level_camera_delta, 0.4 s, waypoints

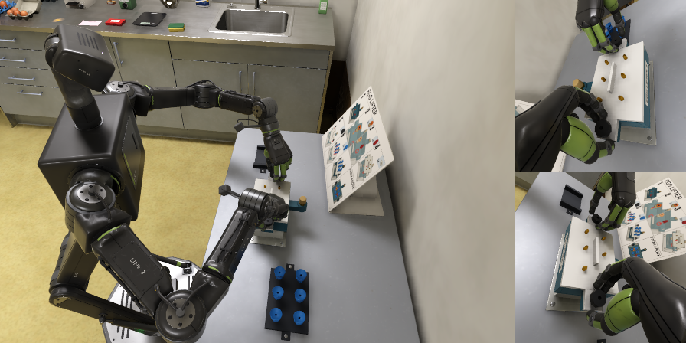R 36 818 620, -1 100 -1, 50 1 86, 34, tips 15 22 124, 24 72 125, 6 72 125, -10 40 66, -22 39 60. L 63 819 824, 0 100 1, -44 0 90, 35, tips 15 -21 125, 24 -70 125, 6 -71 125, -10 -40 66, -22 -39 59. Base. Camera 938, 1 70 71, 100 -1 0

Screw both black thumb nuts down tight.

R502500500501420500493t500504500i500496500m500495500r500500500l500500500 L500502500499415500492t500494499i499503500m500505500r500500500l500500500 B500500500
